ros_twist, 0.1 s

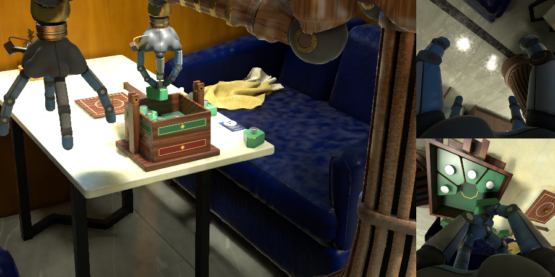R 697 -53 213, 5 -7 -100, 58 -81 9, 0, tips 0 12 160, 19 0 178, 0 -25 113, -18 0 178. L 489 644 357, 0 0 -100, 77 -64 0, 195, tips 0 110 179, 110 0 179, 0 -110 179, -110 0 179. Base. Camera -433 1657 895, 45 -80 -39, -87 -49 2

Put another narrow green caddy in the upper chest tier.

right_twist: {linear: {x: 0.006, y: -0.004, z: -0.025}, angular: {x: -0.01, y: 0.01, z: -0.09}}
right_gripper: {position: 0.000}
right_thumb: {thumb_x: 0.000, thumb_y: 0.000, thumb_z: 0.000}
right_index: {index_x: 0.000, index_y: 0.000, index_z: 0.000}
right_middle: {middle_x: 0.000, middle_y: 0.000, middle_z: 0.000}
right_ring: {ring_x: 0.000, ring_y: 0.000, ring_z: 0.000}
left_twist: {linear: {x: 0.000, y: 0.000, z: 0.000}, angular: {x: 0.00, y: 0.00, z: 0.00}}
left_gripper: {position: 0.195}
left_thumb: {thumb_x: 0.000, thumb_y: 0.000, thumb_z: 0.000}
left_index: {index_x: 0.000, index_y: 0.000, index_z: 0.000}
left_middle: {middle_x: 0.000, middle_y: 0.000, middle_z: 0.000}
left_ring: {ring_x: 0.000, ring_y: 0.000, ring_z: 0.000}
cmd_vel: {linear: {x: 0.000, y: 0.000}, angular: {z: 0.00}}
